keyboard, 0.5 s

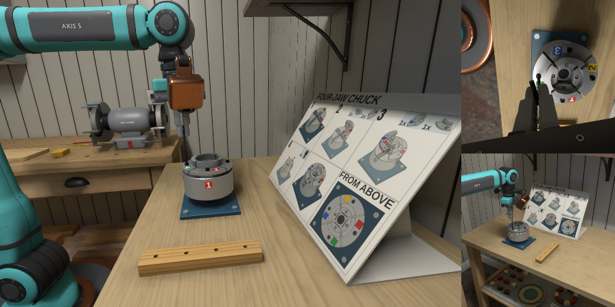R -118 95 539, 0 100 0, 93 0 37, 5. Camera 1134, -1 28 96, 100 4 0

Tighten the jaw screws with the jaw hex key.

> d2 e15 x1
